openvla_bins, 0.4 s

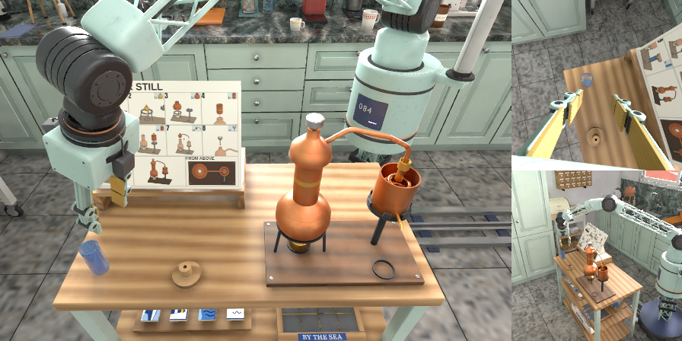R -314 82 654, -27 63 73, 37 -63 68, 66. Base. Camera 702, 0 -76 -65

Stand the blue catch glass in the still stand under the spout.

80 167 155 123 120 108 96 128 128 128
